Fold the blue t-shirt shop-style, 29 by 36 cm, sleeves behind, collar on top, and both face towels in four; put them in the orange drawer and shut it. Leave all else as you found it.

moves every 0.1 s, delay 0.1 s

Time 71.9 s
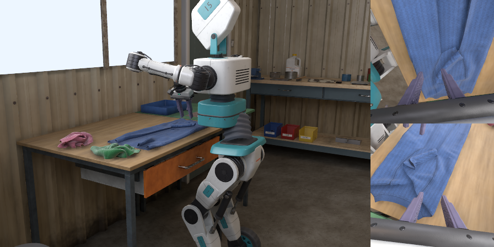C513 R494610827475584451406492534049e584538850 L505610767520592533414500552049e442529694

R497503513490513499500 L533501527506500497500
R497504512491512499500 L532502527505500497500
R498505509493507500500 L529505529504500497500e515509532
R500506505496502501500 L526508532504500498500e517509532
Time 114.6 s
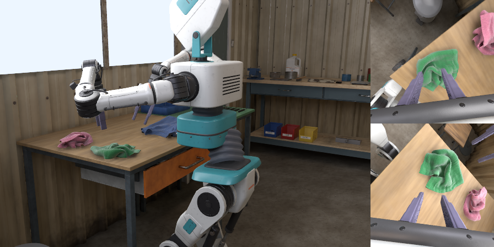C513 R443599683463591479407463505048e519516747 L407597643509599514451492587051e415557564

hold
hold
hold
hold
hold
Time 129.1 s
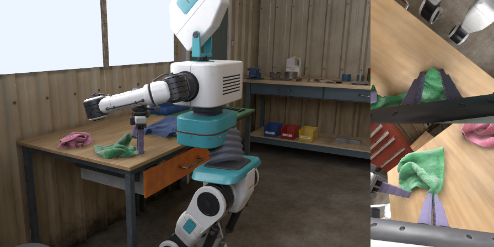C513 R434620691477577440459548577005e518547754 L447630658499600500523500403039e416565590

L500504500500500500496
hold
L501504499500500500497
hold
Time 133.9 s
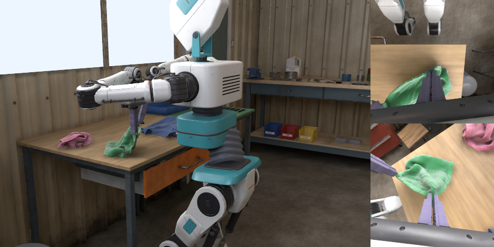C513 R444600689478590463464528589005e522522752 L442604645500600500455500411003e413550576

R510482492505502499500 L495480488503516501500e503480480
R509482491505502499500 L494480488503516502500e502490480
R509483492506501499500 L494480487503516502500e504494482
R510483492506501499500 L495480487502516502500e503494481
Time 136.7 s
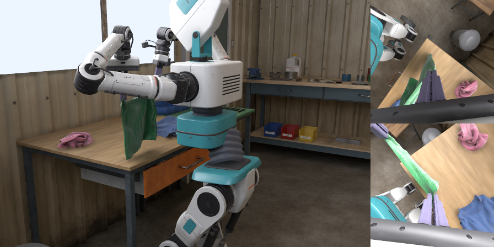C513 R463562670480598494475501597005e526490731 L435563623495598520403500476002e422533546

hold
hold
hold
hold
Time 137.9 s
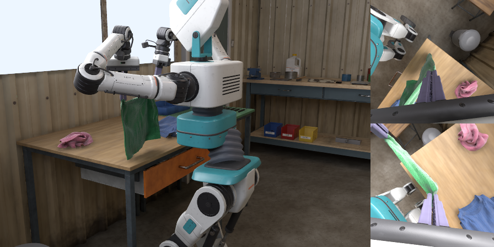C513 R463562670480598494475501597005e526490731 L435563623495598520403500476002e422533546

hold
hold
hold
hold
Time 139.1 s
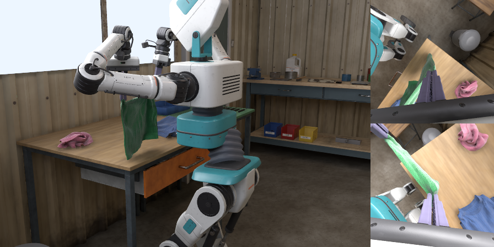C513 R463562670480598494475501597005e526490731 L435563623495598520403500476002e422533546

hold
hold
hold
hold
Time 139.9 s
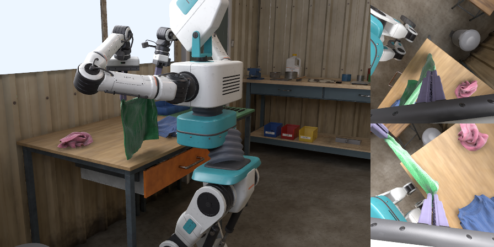C513 R463562670480598494475501597005e526490731 L435563623495598520403500476002e422533546

R508505490 L505499486
R515509479501500500500 L511498473
R518510474 L514497467
R518511476 L514498468500500500500
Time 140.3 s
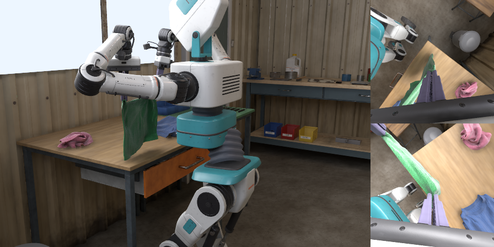C513 R467564664480598495475500597005e524487727 L439562616495598520403500476002e426534538

R517513481501500500500 L513503473
R516515485 L512507478
R516516486 L512509480498500500500
R514516488 L511509482
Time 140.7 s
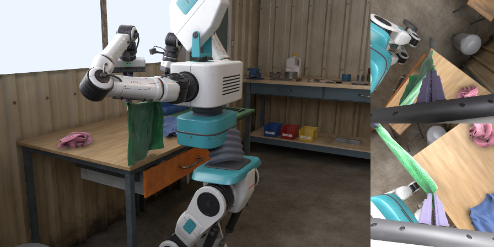C513 R474570655479598495475500597005e523484722 L444564605495598521403500475003e434537528

R507515495e497496490 L504511489
R499515502 L497514496
R495516506 L494515499
R494516508 L492514500
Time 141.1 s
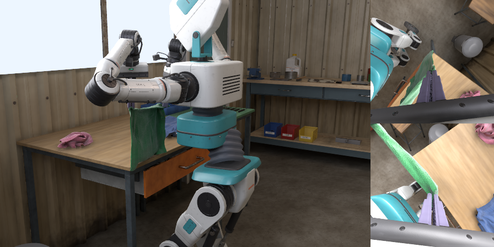C513 R475576653479598494475500597005e521484719 L446569602496598521403501475003e438540523

R487514512 L485512505
R479512516 L477511511
R475511519 L472510514
R475510520 L472510513
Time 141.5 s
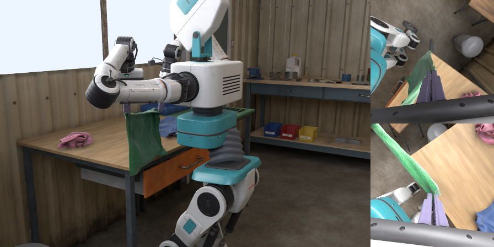C513 R468582657480598494475501597005e516488722 L439574606496598521403501476003e435541526

R475509519 L473510513
R475510519502501500500 L473510513
R475510519 L472510513e490501511
R475510519 L472510513e490499513
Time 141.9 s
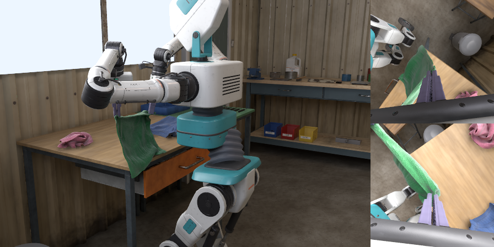C513 R457586664480598494475501597005e511494725 L428578613496598521403501476003e431542531

R476511519502500498500 L473511512498500501500
R476512518502500497500 L474513512496500501500
R477512518503501497500 L474513512495500501500
R477511518503501497500 L475513512496500501500
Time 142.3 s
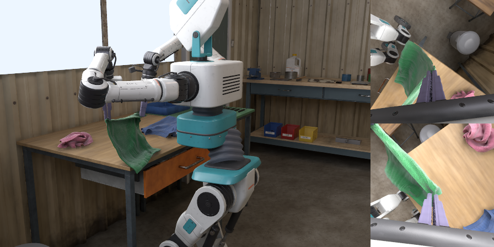C513 R446590670482598495475501597005e505500726 L417583620497598518403501476003e425543539

R477511518502500496500 L475513511496499500500
R477512518502500496500e486513495 L474513511495499500500
R477512518503500497500 L475514511495500501500
R479511517503500497500 L477512510496500501500
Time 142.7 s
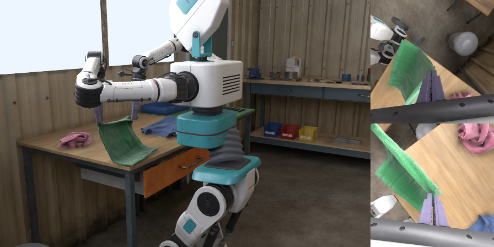C513 R435595677487599496475501597005e499506724 L407589626498599513403502475003e420546548

R487507512 L485507505497500501500
R496503507502501499500 L493503500
hold
R501500504
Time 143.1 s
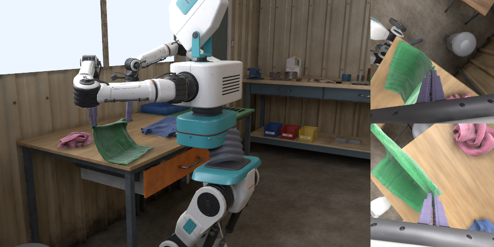C513 R431597679489599497475501597005e497509723 L402592628498599511403501475003e418546551

hold
hold
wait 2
R496500501502502499500 L490500497499502501500
R492500498502504499500 L483500497499504501500
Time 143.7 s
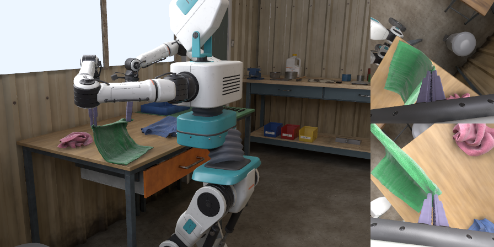C513 R430597679489599497476500597005e496509722 L401592628498599511403500477003e418546551

R490500497502505499500 L480500497498505501500
R491500497502505500500 L480499497498505501500
R491499496501505500500 L481499498499504501500
R490499496501505500500 L481499498499504501500
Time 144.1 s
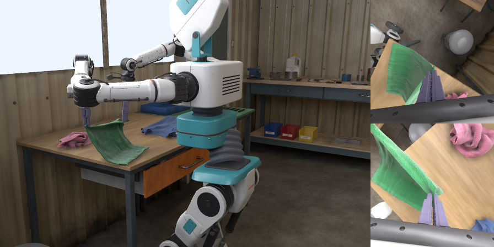C513 R425597676489599498483500599005e493510718 L393591628499599511401501483003e418546553

R490500496501505499500 L480500498499505502500
R491500496501505499500 L480499498499505502500
R491500495501505500500 L481499498499505501500
R491500496502505500500 L482499498499504501500
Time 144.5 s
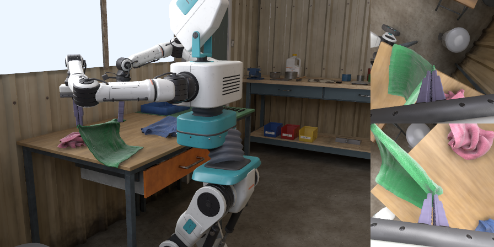C513 R421596673490599499490500600005e489511713 L385591628499599511400500491002e416546556

R494500498 L488500498
L495500498499501501500
hold
hold
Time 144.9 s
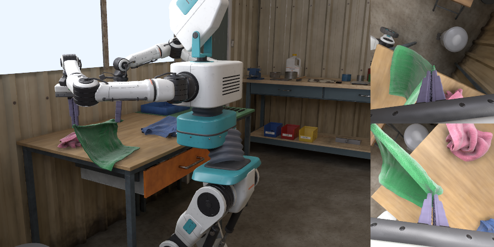C513 R419596672490599500492499600005e488511711 L383591628499599510400500493002e416546557

L498501498499500501500
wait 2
R502503503500498499500 L506506495499497501500
R503507503500494498500 L513512491498494500500
R503508502501493498500 L516514489497492500500
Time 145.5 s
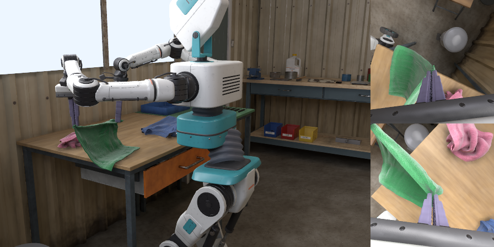C513 R420597673490600499490500599005e488513712 L385593627498600510401499490002e417547555

R502508502501493498500 L516514490497492500500
R503508503500493498500 L516515490498492500500
R504508503500493498500 L517514490498493500500e506502486
R507510500501493498500 L518513489498494499500e506499486
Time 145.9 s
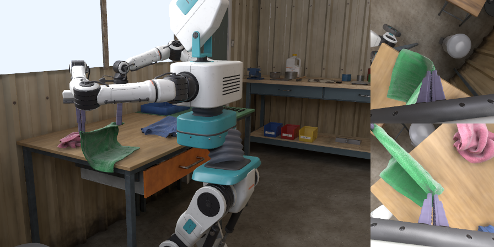C513 R421601673493600498479500598005e487515713 L392599623497600507402499478002e419548549

R510511498502494498500 L520513489498494499500e506503488
R512512498501494498500 L521513489498494499500e506504488
R512511498501494499500 L521513489497494500500
R512512498501494499500 L521513490497494500500
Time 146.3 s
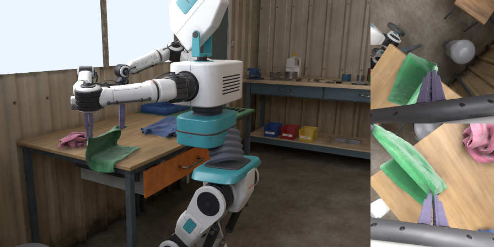C513 R425606671495600498470500595005e487516714 L401604619498600505405500470002e422549544

R511511498501495498500 L520513490498495499500
R511513498501496498500 L518515491498496499500
R511515498501496498500 L516516492498496499500
R511516498501496498500 L515517493497497499500
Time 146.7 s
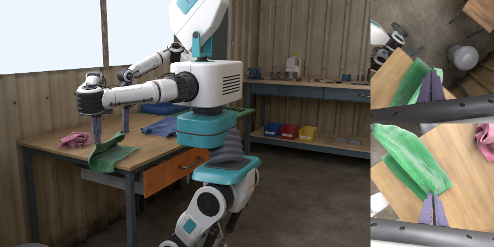C513 R430611669498600499464500593005e486518714 L410610616499600502407500463002e424551541

R511516499502497499500 L514517493497497500500
R511516499502497499500 L514517493498496500500
R510515498501497498500 L514517493498497499500
R508514499 L510516495
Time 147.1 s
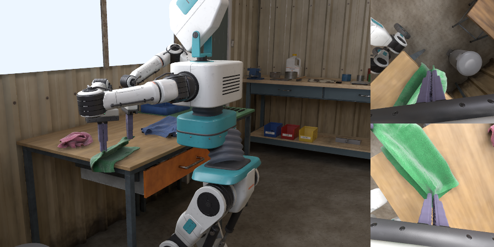C513 R435618668500600500459500591005e485520714 L416617614499600500409499458002e425553539

R506513501 L506515496499499500500
R505513501501499500500 L505514496
R505513500 L505514496
R505513500e498502497 L505514496
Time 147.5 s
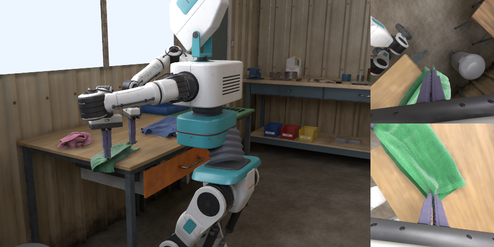C513 R437623667500600500458500591005e485522714 L419623613500600500409500458002e426555538

R504512501e499501498 L505513497
R503507502 L503508498
R501503502
L500501498
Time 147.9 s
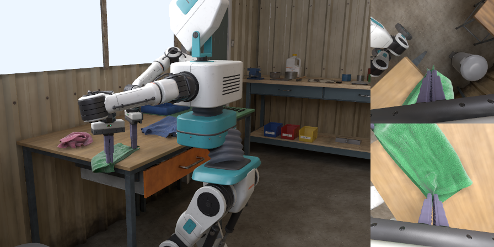C513 R439627667500600500458500591005e484523713 L421627612500600500409500458002e426556538

hold
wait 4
R500502502 L500501497499500500512
R500504502 L500501497499500500526
R500504503 L500500496
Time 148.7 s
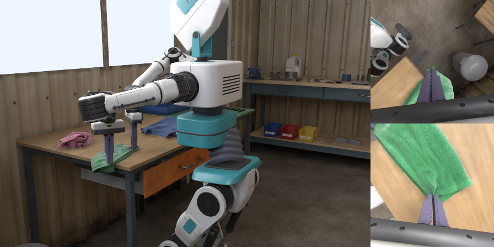C513 R439628666500600500458500591005e484523713 L421627612500600500409500458002e426556537

R500504502500499500500 L500499497501499500526
R500504501 L498491497504496499500
L495483497507492497509
L494479496508490496500
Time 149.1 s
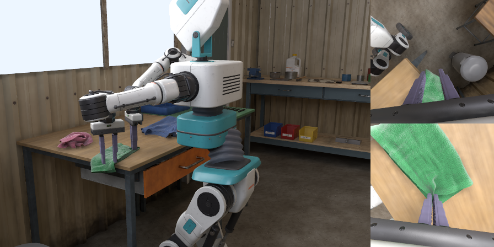C513 R439629667500600500458500591005e484524714 L420625610501600503411502454045e430553533

L494481495508490496503
R503503503 L493488496510491494500
R505503506 L492495497512491492503
R506503507 L491498496512491492500
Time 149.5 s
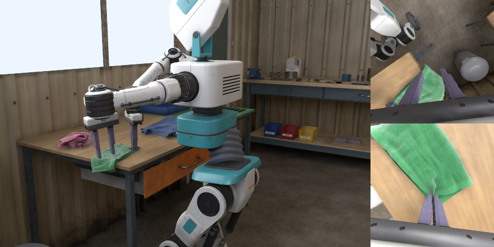C513 R439629667500600500458500591005e485523715 L417618609508598518420517442051e437550524

R507503507 L491498496512492492503
R507503508 L491498497512492492500
R507503508 L491498496512492492503
R507503507 L491498496512491492500
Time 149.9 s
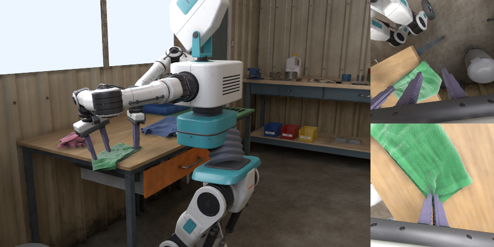C513 R441629670500600500458500591005e486522717 L413617607516591538431538438057e444547518

R507503507 L491498496513491492503
R507503507 L491498496513492492500
R507503507500500500510 L491498497512492492500
R504502505500500500504 L492502499511493490500
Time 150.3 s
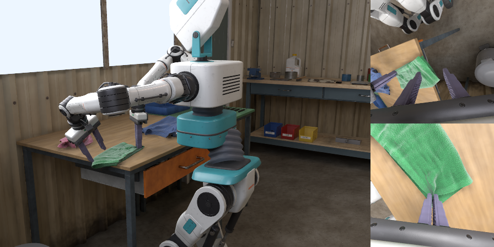C513 R444629673500600500458500591005e488521720 L409616605521580557445558439060e448546515

R502502503501500499510 L494506501511494489505
R501501501 L495507502511494488500
R500500500500500500508 L495507502510494488500
R500499500 L495507502510495488500
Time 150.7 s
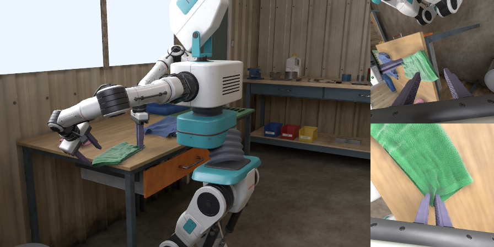C513 R445628673500600500458500591017e488521720 L406618605527564572463575446065e445548517

R500499501500500500508 L494507502511495489505
R500499500 L494508502511494489500
R500499500 L495507502509494489500
L497504501506497493500
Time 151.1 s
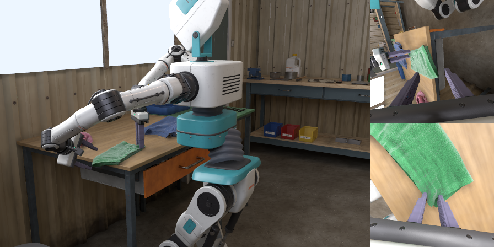C513 R445628674500600500458500591030e488520720 L404621606530547583482588457070e441553521

L499501500502499498500
hold
hold
R500490500500498500500
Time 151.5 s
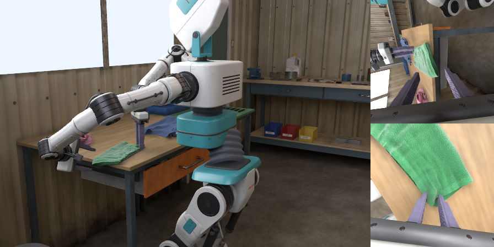C513 R445628674500600500458500591030e488520720 L404622606530543585486590460070e441554521

R501481501500495500500
R502477501500495500500
R503478504500495500503
R510481517497492502500
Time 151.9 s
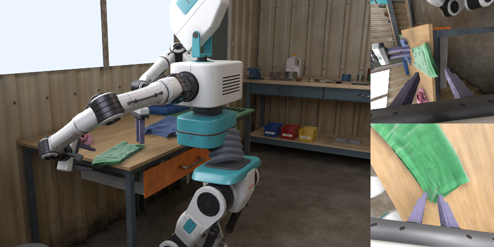C513 R445620674499600500452500588030e492516722 L404622606530543585486590460070e441554521

R518485531494490504505
R522486537493489505500e544494544
R522486537494489505507
R522486536494489505500
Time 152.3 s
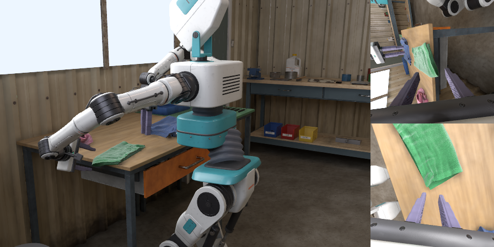C513 R453613687493599491439503579038e511513741 L404622606530543585486590460070e441554521

R522487537494489505503
R522487537494489505500
R520487534494489504500
R512492521497493502500
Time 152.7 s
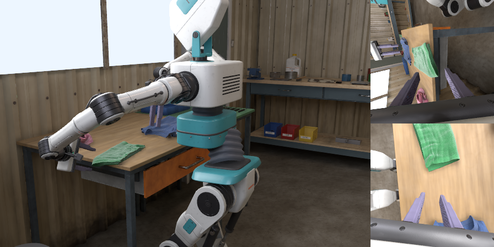C513 R463607703487597480426504568040e535519755 L404622606530543585486590460070e441554521

R504498507
R500500500
hold
R501499503500500500505 L500501501501501500494
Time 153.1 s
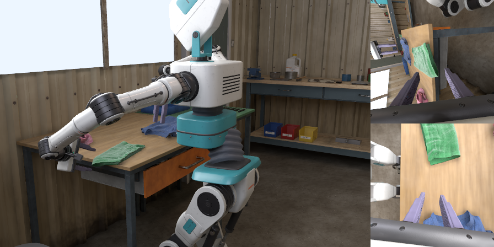C513 R465605707487597478424504564040e538520756 L403622606530543585486590460070e441554521

R508495512499499501500 L501505506505504498500
R515489523498498502510e532505506 L502511511510507495488
R518487528498497502500 L502513513512508494500e478526529
R519487529499496501514 L502513513512508495485
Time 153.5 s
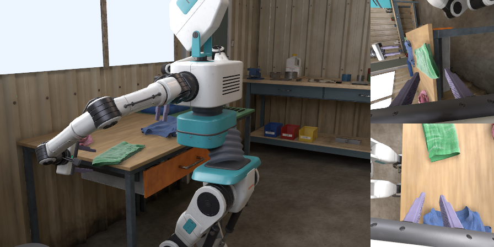C513 R469602714485596476422504563050e549522758 L404625609539532586488595470058e434562530

R519488529499496501500 L501512514511508495500
R519488528499497502505 L503512514510508495500
R517489525499497502500 L506508514507505497500
R515490522499497501505 L509504515
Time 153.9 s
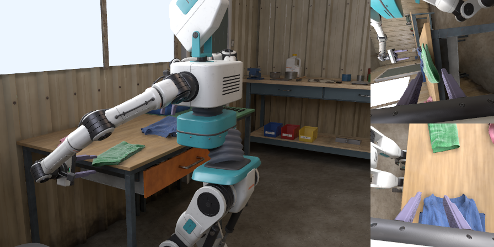C513 R478597726483595473419502558061e564528759 L405630615551515585492599488052e428574544

R515490521500496501500 L509502515
R515491522500496501505 L508502515
R515491522499497501500 L509502515
R514492520499497501500 L508502514
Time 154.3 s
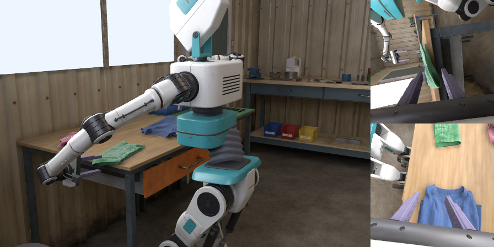C513 R484592736483594471416501554071e572533758 L409631622551514585493599489052e429574543

R509495512500498501500 L505501508
L502501503
hold
hold
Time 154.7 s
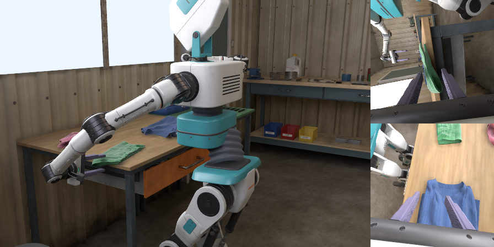C513 R487590740482594470414500552071e574534758 L411632625551514585493599488052e429574543

hold
hold
L500499500500500500490
L500498500500500500479
L500497500
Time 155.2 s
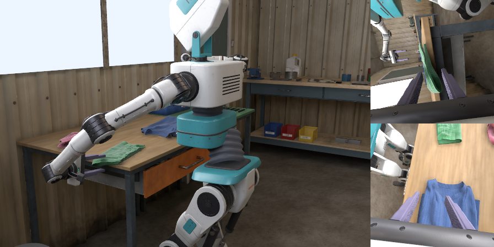C513 R487590740482594470414500552071e574534758 L411631625551514585493599488038e429574542

L500497500500500500483
L500497500
L500497500500500500490
L500497500
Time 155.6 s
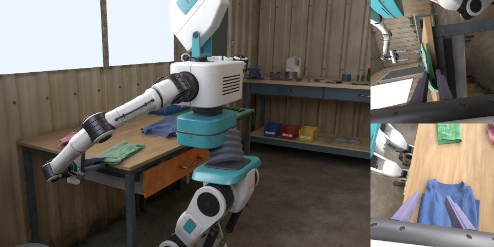C513 R487590740482594470414500552071e574534758 L411630625551514585493599488011e429573542

L500498500499500500494
L500499500500500500494
L500499500
L500499500500500500500
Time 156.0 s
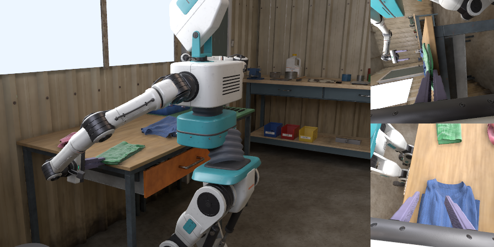C513 R487590740482594470414500552071e574534758 L411629625551514585493599488006e429573541

hold
hold
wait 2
L500492502494500502500
L500484503489500504500
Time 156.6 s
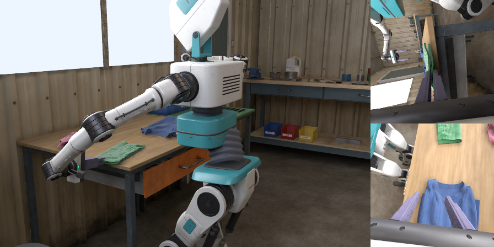C513 R487590740482594470414500552071e574534758 L411629625551515585493599486006e429570539

L501481503487500504500
L501481504487500504500
L502480508485500505500
L503479512484500505500
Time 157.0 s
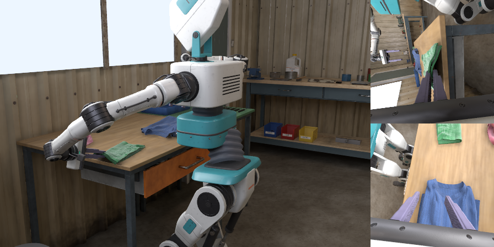C513 R487590740482594470414500552071e574534758 L411620627549535580486593467006e431559533

L504479513484500505500
L505480514483500505500
L506482518483500505500
L506484521483500505500
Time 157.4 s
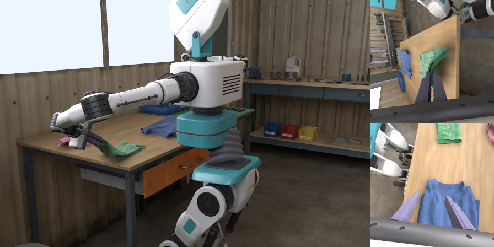C513 R487590740482594470414500552071e574534758 L414611634545558568479581445006e429552533

L507486522483500505500e484484520
Re500495499 L507486523484499505500
L508489524484499505500
L508493525483500505490
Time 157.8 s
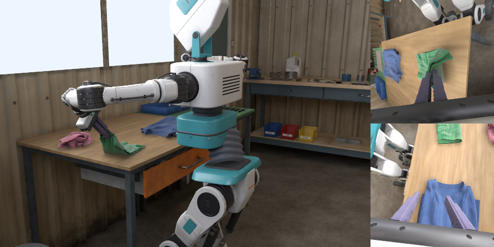C513 R487590740482594471414500552071e574533757 L416605644539577551473562427006e422545544

L508495526483500505500
L508495526483500505500
L508499526483499506500
L508503526483499506500
